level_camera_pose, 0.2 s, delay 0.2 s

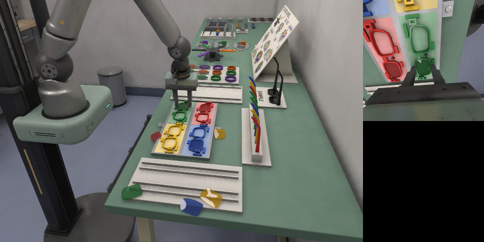R -8 490 948, 3 99 16, -98 0 19, 39. Camera 522, -1 51 86, 100 3 0
R498622487503599516402500519039

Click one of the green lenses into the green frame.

R498622487502600508402500519008
